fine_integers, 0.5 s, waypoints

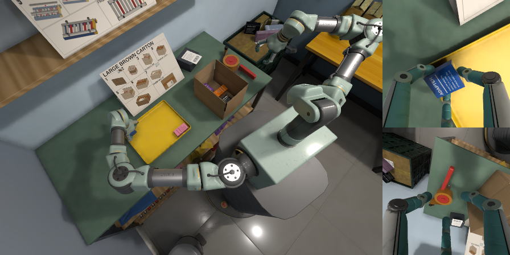R 441 -342 1050, 35 0 -94, 0 100 0, 65, tips 0 -40 147, 35 20 147, -35 20 146. L 550 480 864, 23 5 -97, 21 -98 0, 52, tips 0 32 145, 31 -16 146, -31 -17 146. Base. Camera 9 359 1782, 36 -18 -91, -54 -84 -5
44129,-34198,104983,-9,27846,33,6491,0,-4027,14663,3529,2040,14693,-3505,1995,14640,55030,48011,86359,-30748,-3292,-3699,5204,0,3230,14523,3067,-1609,14557,-3096,-1658,14590,0,0,0

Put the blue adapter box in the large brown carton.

44083,-34218,105006,-7,27841,50,6495,0,-4100,14737,3548,2056,14724,-3508,2002,14634,54207,37704,96125,-31291,1818,-3801,3710,0,2449,14265,1468,-1206,14158,-1396,-958,14090,2,-11,-5
